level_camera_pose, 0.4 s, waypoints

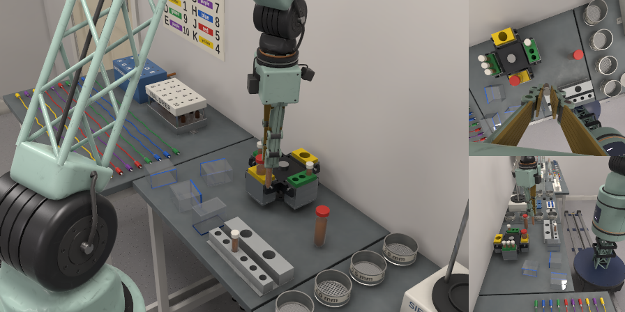R 90 695 1083, -2 100 -1, 14 -1 -99, 18. Camera 913, 0 54 84, 100 -1 0
R522674521498600499514499401018

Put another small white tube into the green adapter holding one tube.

R539675536500600500552500415009
